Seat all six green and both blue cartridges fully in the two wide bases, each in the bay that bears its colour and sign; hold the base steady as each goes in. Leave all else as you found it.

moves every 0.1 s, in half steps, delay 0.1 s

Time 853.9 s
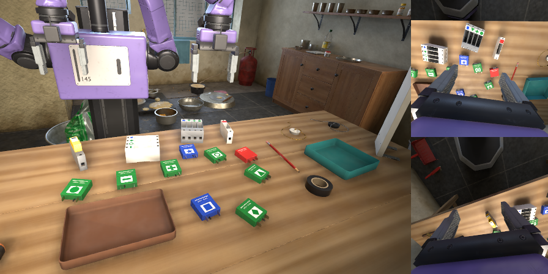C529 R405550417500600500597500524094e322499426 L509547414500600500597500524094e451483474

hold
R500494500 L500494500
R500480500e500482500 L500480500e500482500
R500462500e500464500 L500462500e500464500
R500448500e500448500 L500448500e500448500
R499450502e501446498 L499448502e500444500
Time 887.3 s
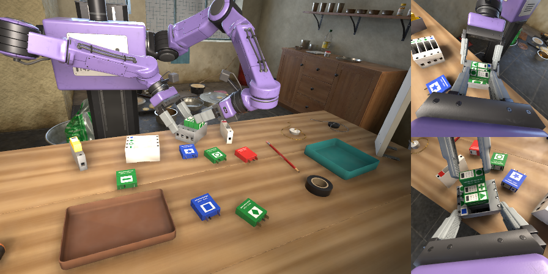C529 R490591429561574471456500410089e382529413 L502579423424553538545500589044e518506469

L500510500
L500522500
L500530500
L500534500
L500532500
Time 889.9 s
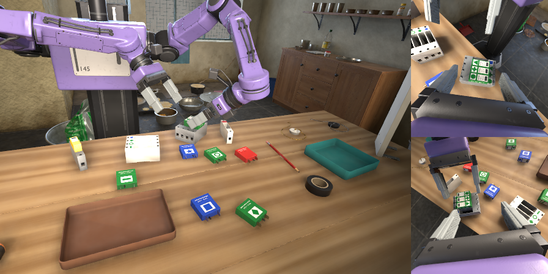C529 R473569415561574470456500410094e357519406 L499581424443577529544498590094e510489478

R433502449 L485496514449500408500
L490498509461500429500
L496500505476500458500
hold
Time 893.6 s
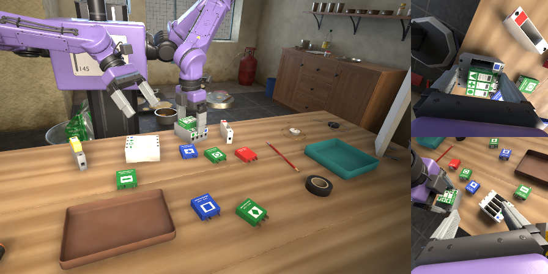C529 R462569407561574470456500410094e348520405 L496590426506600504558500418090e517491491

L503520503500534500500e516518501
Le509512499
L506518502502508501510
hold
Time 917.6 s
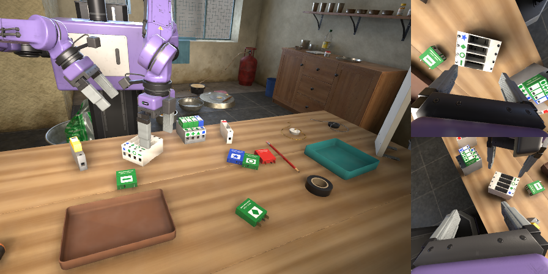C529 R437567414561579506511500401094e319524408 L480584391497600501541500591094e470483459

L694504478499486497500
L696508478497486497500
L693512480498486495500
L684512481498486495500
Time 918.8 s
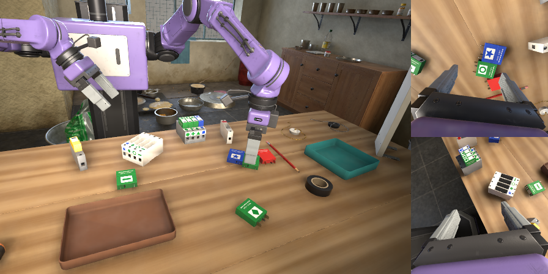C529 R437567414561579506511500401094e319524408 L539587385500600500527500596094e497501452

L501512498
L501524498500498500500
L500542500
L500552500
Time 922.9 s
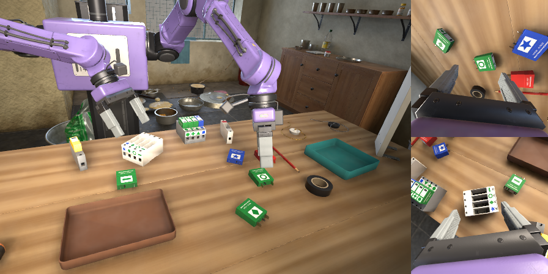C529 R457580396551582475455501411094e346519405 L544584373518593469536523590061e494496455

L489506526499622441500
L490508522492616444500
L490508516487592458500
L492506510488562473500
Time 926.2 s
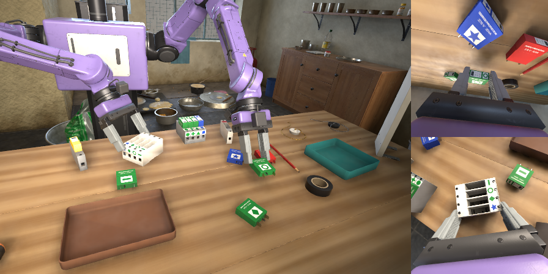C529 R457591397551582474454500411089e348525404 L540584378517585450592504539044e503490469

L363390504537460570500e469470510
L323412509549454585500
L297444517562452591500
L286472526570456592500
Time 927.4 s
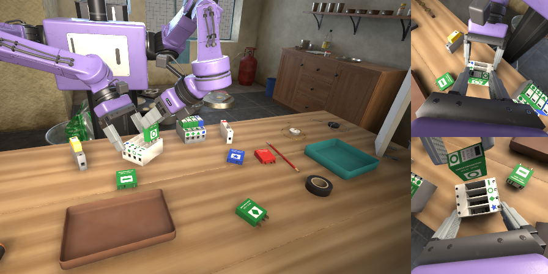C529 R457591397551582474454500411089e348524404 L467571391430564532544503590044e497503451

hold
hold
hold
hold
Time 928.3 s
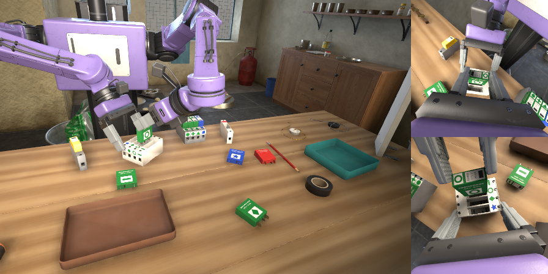C529 R457591397551582474454500411089e348524404 L464573392428559537546500589044e497508448

L500530500
L500522500
hold
hold
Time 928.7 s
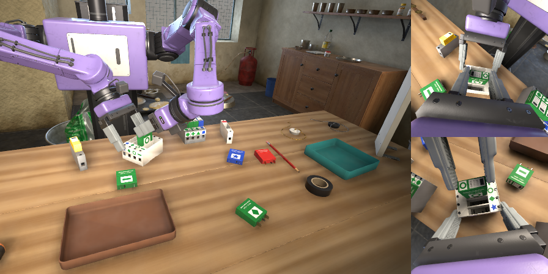C529 R457591397551582474454500411089e348524404 L465578392428559537546499589044e497509447

hold
hold
L500510500
L500522500
L500534500
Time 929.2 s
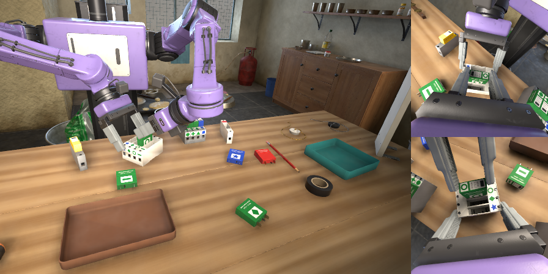C529 R457591397551582474454500411089e348524404 L465579392428559537546500589044e497510447

L500536500
L500536500
L498536499
L498534499
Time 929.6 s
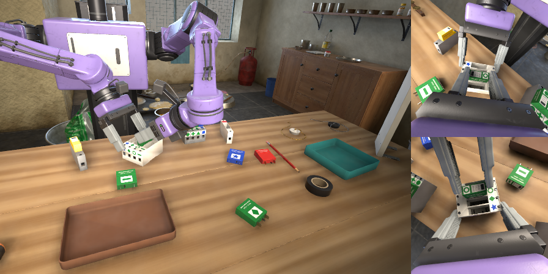C529 R457591397551582474454500411089e348525404 L465582392428558537546500589044e497512446

hold
hold
hold
L500514500
R500502500500498500510 L500502500501500498514
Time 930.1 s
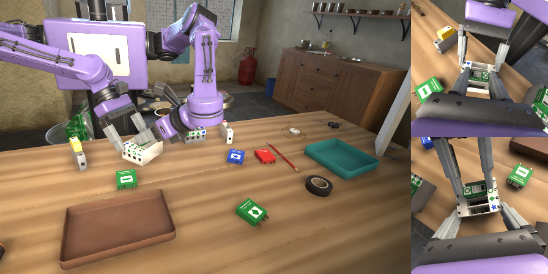C529 R457591397551582474454500411089e348525404 L465583392427558537546500589044e498513446

L500500500
hold
L498494499499500497500
R499492502
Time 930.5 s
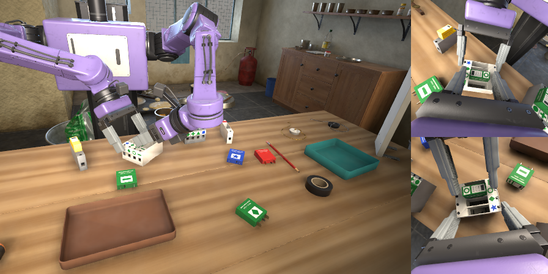C529 R457591397551582474455500411094e348525404 L465583392428558538546500589058e497512446

R500476500
R501450498 L500498500
R501416498 L500490500
R491394495 L499478502
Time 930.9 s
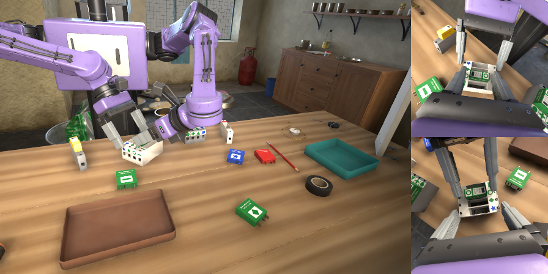C529 R457585396551582474455500411094e347522404 L464583392428559537546500589058e497512446

R460396469500498506500 L499466502496504494500
R420414437501498511500 L500460500491510484500
R384446407 L499468496477524462500
R365472394501500503500 L498480487461538442500
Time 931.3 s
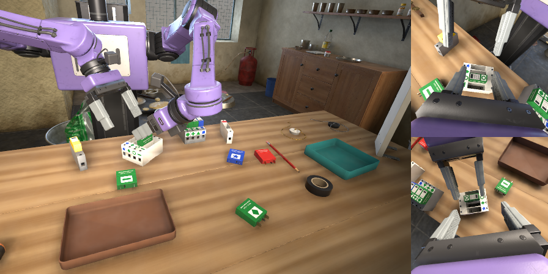C529 R448571389548584474455498410094e338515407 L465577392434565538550500587058e495506448

R376492405501502496500 L498494470443552426500
R401500426501502492500 L499502453429560418500
R439502456500502494500 L496516431417564421500
R470500477499502496500 L491528415411564427500
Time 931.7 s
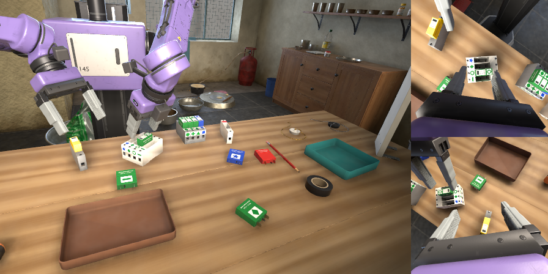C529 R431569375551582475455500411094e322519409 L464577386477595523573501568058e478492451

R492500493 L479538402406562436500
L467542400409558445500
L465536418424546461500
L471528443447534476500
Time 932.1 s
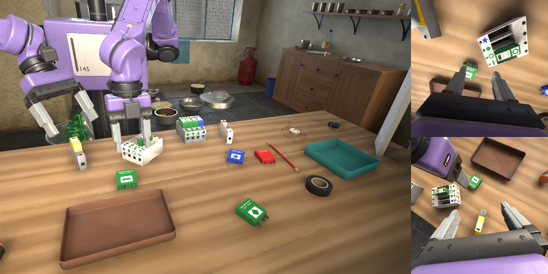C529 R430569374551582474454500411094e320519409 L460583371510597478591500541058e459486455

L483516469470518490500e472500503
L492510487e492500499
Le503500499
hold
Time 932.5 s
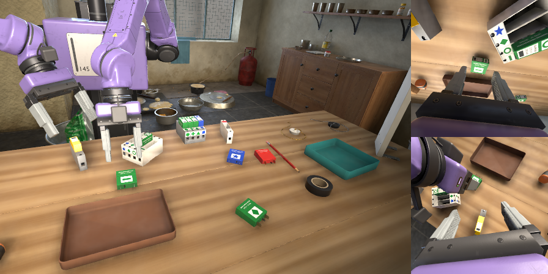C529 R430569374551582474454500411094e320519409 L458585367513593465594500534058e456486455

hold
hold
L500512500
L500526500
L500544500e500518483
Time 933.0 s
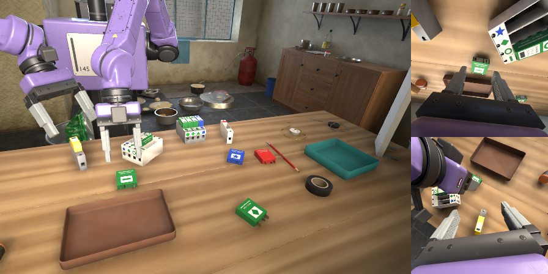C529 R430569374551582474454500411094e320519409 L458586367512593465594500534058e456487455

L499552502e503522478
L499552502498500499500e503522478
L499546502
L500530500
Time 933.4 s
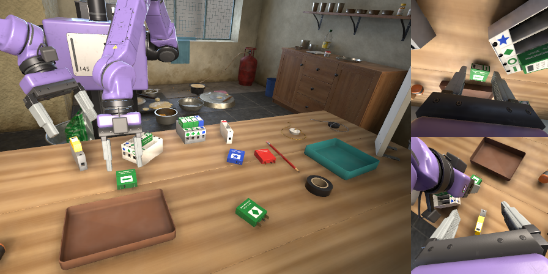C529 R430569374551582474454500411094e320519409 L458594367513593465594500534058e456490451

L500516500500500500472
hold
hold
hold
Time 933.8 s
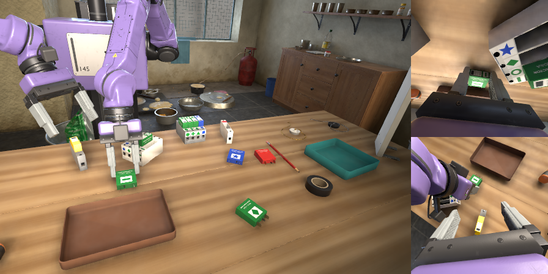C529 R430569374551582474454500411094e320519409 L458597367513593465594500534044e456491450

hold
L500490500
L501474503
L506442506504498501500
L513412517511494504500
L533388545532484513500
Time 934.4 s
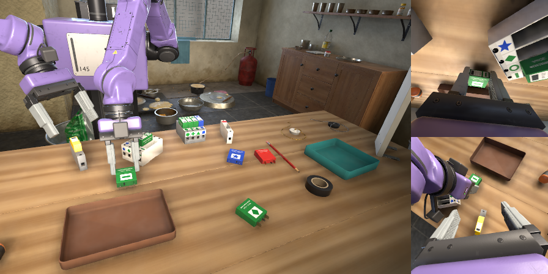C529 R430570374551582474454500411094e320519409 L458592368513593465594500534044e458488453

R503500503 L550378576555472523500
R517500512500498500500 L557376604576460539500
R540500526501496498500 L552382619591452550500
R575500553501494496500 L535410614595448562500
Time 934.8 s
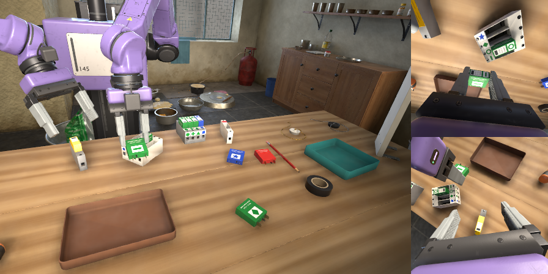C529 R431569375551582474455500411094e322519409 L465574379503600493587501549044e472483459

R606502581503492497500 L517440597594448570500
R616510593 L505476565590448577500
R610522593 L501500534583448584500
R586538576499502502500 L502516501573450584500
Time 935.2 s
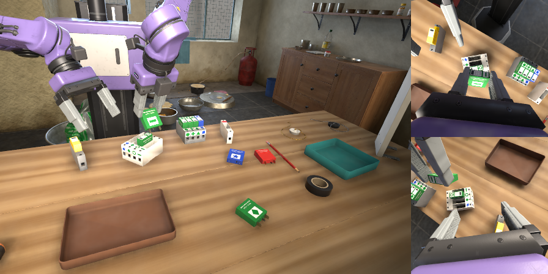C529 R446570387553582477458502409094e335517406 L467564394461585535569501573044e489494453

R563550557499506502500 L503520478561454580500
R539550534497508501500 L508518471542466561500
R521542518497508501500 L508516475527476543500
R509526510
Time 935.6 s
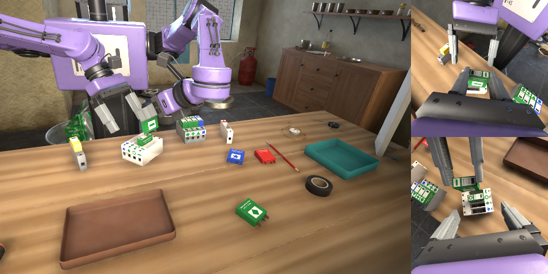C529 R456577396551582475455501411094e345518405 L468567391424549543550500587044e500514446

R501514504
R499504502
hold
hold
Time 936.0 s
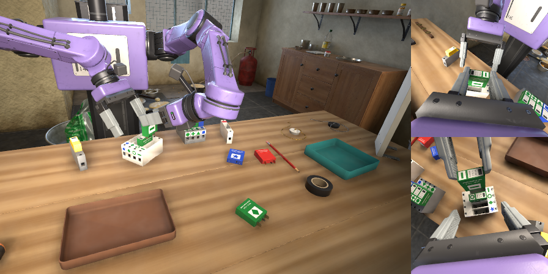C529 R456580397551582474454500411094e346518405 L469567390419542542546500589044e501517446

hold
R500512500 L500502500502500501500
R500524500500498500500 L499506497
R500542500 L499510497502498501500
R501552498 L499512497
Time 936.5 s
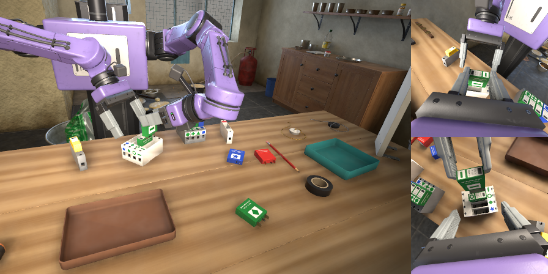C529 R456582397551582474454500411094e347520405 L469568390419541542546500589044e501518445

R500552500 L500512500
R500546500 L499510502
R499530502
hold
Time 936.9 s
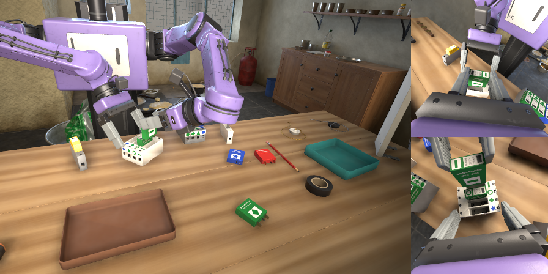C529 R457590396551582474454500411094e348523404 L468570390419541542545500589044e501519445

L500500500
R500500500500500500484
hold
L500500500
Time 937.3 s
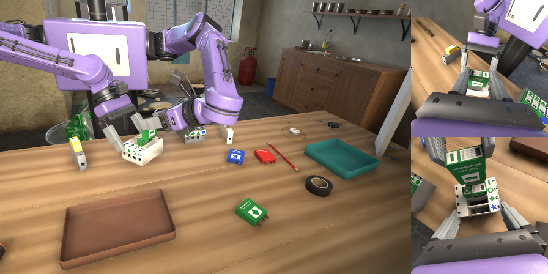C529 R457591397551582474454500411089e348524404 L468570390419541542545500589044e501519445

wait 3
L500506500499500502500
L500514500
L500522500
L500526500
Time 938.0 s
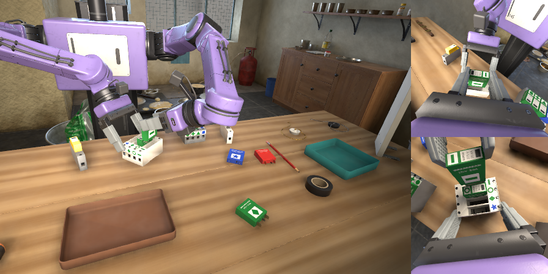C529 R457591396551582474454500411089e348524404 L469571390419541541545500589044e501520445

L500528500
L500528500
L500530500
L500530500
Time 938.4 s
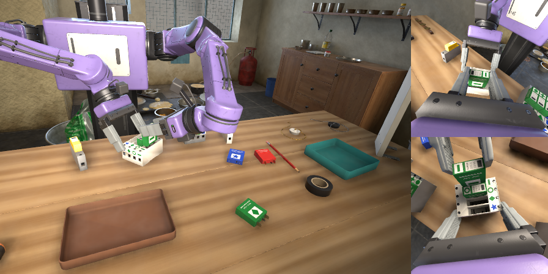C529 R457591396551582474454500411089e348524404 L469576390418540541545500589044e501522444

hold
L500512500
hold
hold
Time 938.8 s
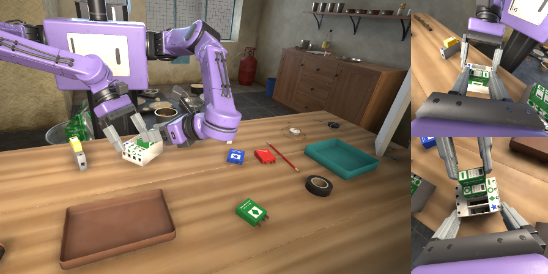C529 R457591396551582474454500411089e348524404 L469579390418540541545500589044e500524443

hold
L500512500
L500524500
L500534500
L500536500
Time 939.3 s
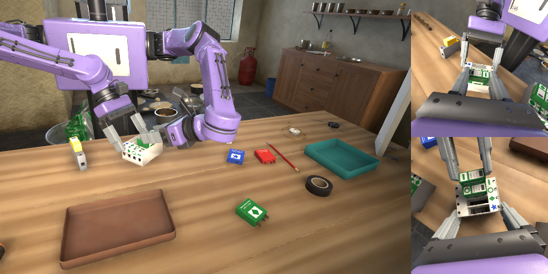C529 R457591396551582474454500411089e348524404 L469581390418540542546500589044e500526443

L500536500500500500500
L500538500
L500536500
L500530500
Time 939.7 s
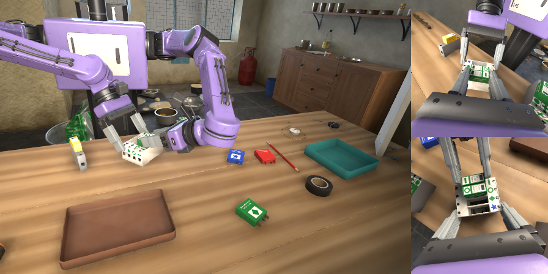C529 R457591396551582474454500411089e348524404 L469584390418539542546501589044e500529442

hold
hold
hold
L500514500
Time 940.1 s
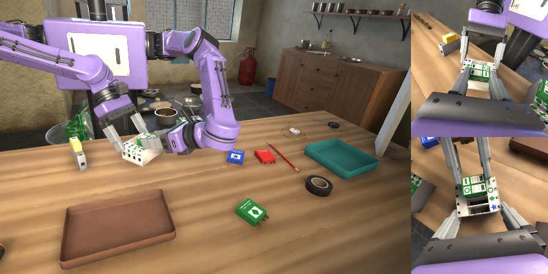C529 R457591396551582474454500411089e348524404 L469584390417538541545501589044e500529442

R500500500500498500510 L500502500499502496514
L500500500
hold
R500498500 L501498498499500497500
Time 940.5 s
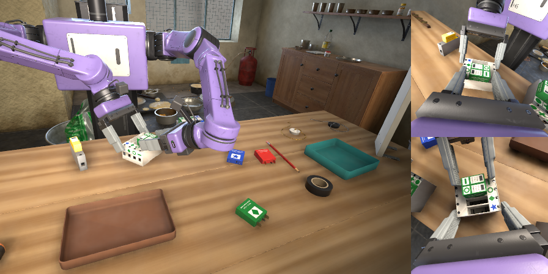C529 R457591396551582474454500411094e348524404 L468584390418539542546500589058e500528442

R499494502
R499476502 L500498500
R500450500 L500498500
R501416498 L500494500
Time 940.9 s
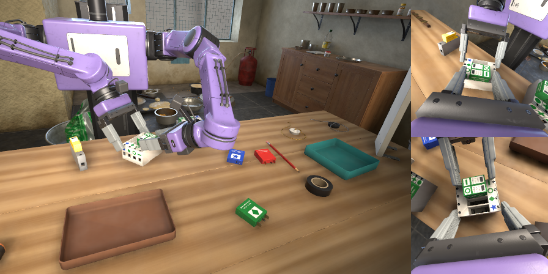C529 R457588397551582474455500411094e347522404 L469584390419540542546500589058e500528442

R492394493 L499488502499500497500
R460396467498500506500 L490482505491500484500
R421416435499498510500 L480478510482500466536
R384446407 L468482514465500435500
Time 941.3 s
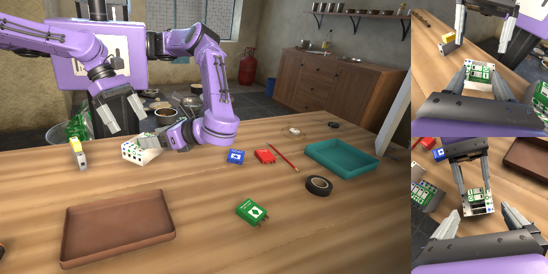C529 R452573393549583474455499411094e342515406 L468582390421546541546500589076e499521443

R365472394501500503500 L464490517450500407500
R376490407501502496500 L473498516440502386500
R400498428501502492500 L489500513436502379500
R441502456501502492500 L504500508445500396500
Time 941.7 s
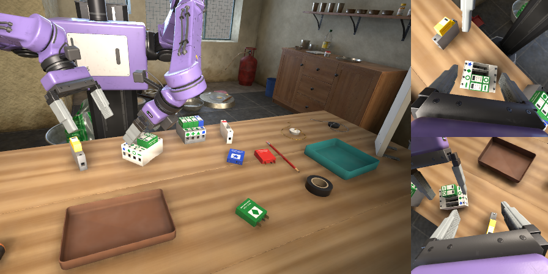C529 R433569377550583474455499411094e324517409 L462581393459588522546499589094e480490453

R472502478 L510498501455500421500
L511500499474500453500
L507500498487500476500
hold
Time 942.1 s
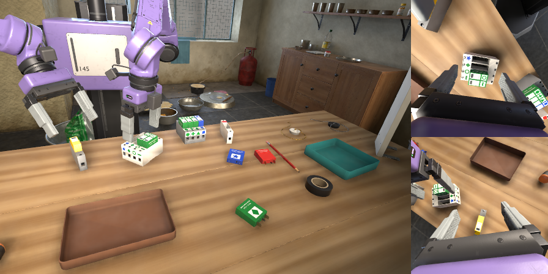C529 R429569374551582474454501411094e320519409 L463581393493600504546500589094e461481461

hold
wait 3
L498502499
L496502501
hold
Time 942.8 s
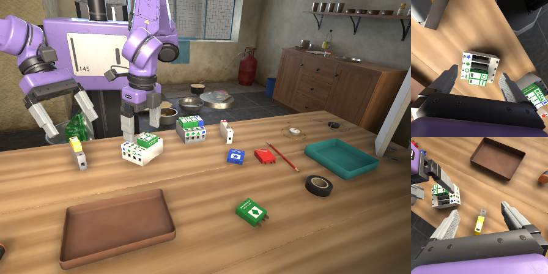C529 R429570374551582474454500411094e320519409 L463581393494600504546500589094e460480461

hold
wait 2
L500510500
L502524501
L502542501498500499500
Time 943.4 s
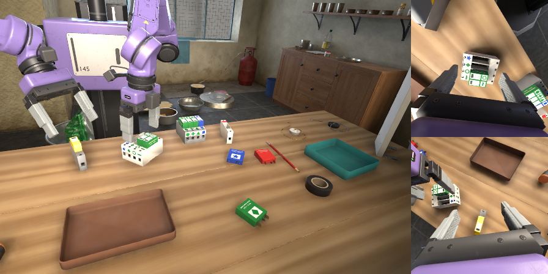C529 R429569374551582474454500411094e320519409 L463581393493600504546500589094e460481461

L503552499
L503552499
L501544498500500500484
L500530500
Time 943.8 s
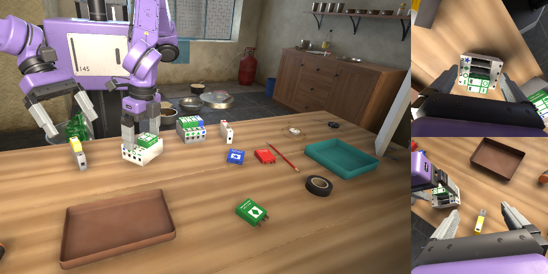C529 R429570374551582474454500411094e320519409 L463589393494600503546500589093e460483458

hold
hold
L499518502500500500500
L499518502500502500500
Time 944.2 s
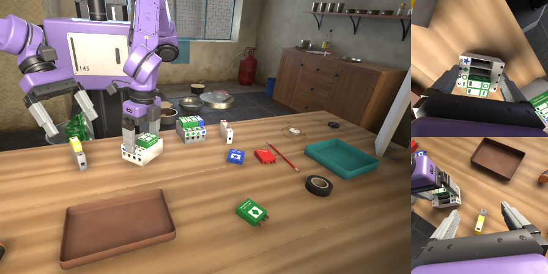C529 R429569375551582474454500411094e320519409 L463589393494600503546500589090e460484457

L499518502500506500500
L499518502500516500500
L499518502500532500500
L500518500500552500500
L500518500500572500500
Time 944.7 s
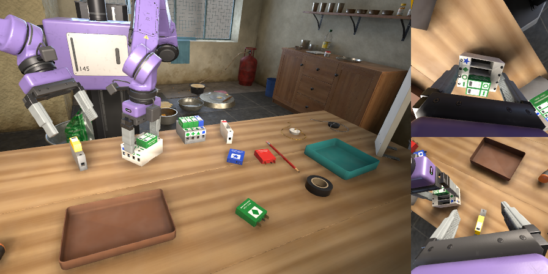C529 R429569375551582474454500411094e320519409 L463589393494600503554500584090e461484457

L502518501500592500500
L501518503500608500500
L502518501500620500500
L502518501502624501500
